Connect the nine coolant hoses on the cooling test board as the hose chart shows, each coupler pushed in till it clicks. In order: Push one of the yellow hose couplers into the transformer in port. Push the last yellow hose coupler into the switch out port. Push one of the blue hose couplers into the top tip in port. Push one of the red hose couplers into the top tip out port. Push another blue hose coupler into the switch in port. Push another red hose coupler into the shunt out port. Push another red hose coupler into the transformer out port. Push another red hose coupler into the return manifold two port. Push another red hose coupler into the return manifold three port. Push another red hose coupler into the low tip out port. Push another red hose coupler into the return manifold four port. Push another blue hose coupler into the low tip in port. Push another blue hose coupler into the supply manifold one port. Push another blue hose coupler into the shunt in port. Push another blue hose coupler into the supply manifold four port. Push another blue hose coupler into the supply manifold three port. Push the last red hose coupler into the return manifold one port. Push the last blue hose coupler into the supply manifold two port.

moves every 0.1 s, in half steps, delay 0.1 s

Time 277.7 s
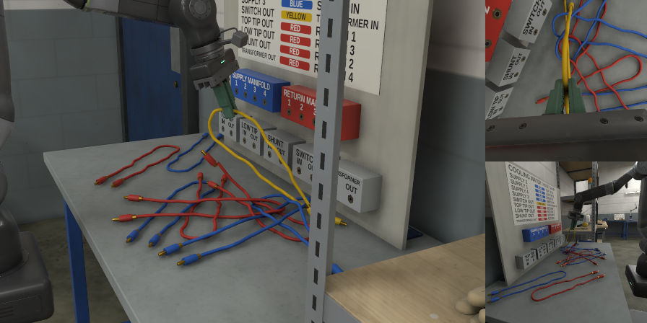C518 R495568543533594504457519412007e391486514

R467430474494492504500
R474442479494494504500
R484462487497496503500
R493484495
hold
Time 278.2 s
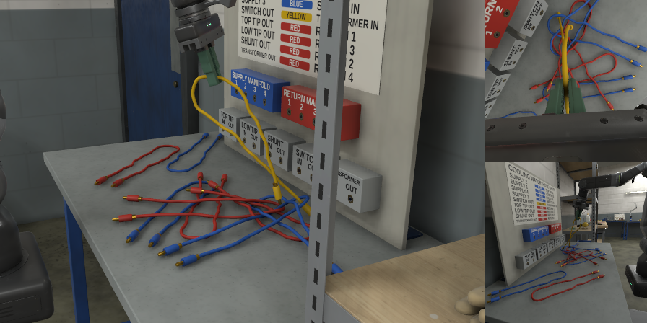C518 R487551537529596503463514408007e382485509

hold
hold
hold
hold
hold
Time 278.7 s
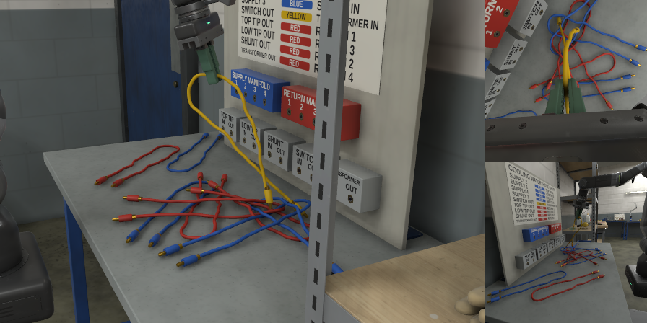C518 R487551537529596503463514408007e382485509

R498498499
hold
hold
hold
hold
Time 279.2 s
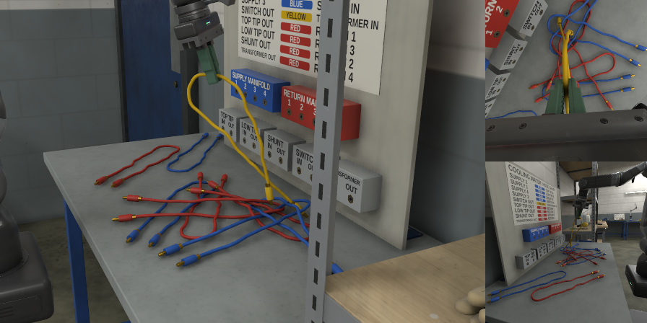C518 R487551537529596503463514408007e382485509

hold
hold
hold
hold
hold
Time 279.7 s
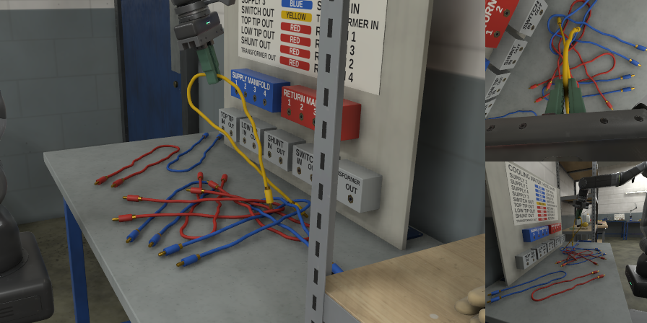C518 R487551537529596503463514408007e382485509

hold
hold
hold
hold
hold
